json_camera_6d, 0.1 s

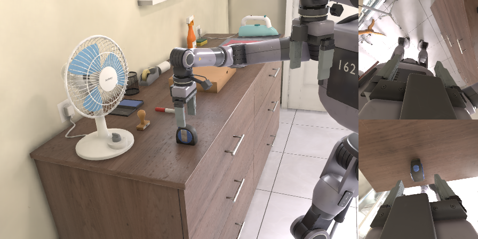R 25 -8 1162, 8 89 44, 41 -44 80, 82. L 330 -130 867, 9 89 44, -36 -38 85, 94. Camera 1454, -9 -89 -44
{"right": {"position": [0.025, -0.008, 1.162], "rotation": [-0.910, -0.117, 0.399, 0.408, -0.435, 0.803], "gripper": 0.082}, "left": {"position": [0.330, -0.130, 0.867], "rotation": [-0.929, 0.232, -0.287, -0.359, -0.382, 0.852], "gripper": 0.094}}

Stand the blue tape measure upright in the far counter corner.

{"right": {"position": [0.025, -0.001, 1.165], "rotation": [-0.910, -0.116, 0.399, 0.408, -0.436, 0.803], "gripper": 0.082}, "left": {"position": [0.330, -0.130, 0.867], "rotation": [-0.929, 0.232, -0.287, -0.358, -0.383, 0.851], "gripper": 0.094}}
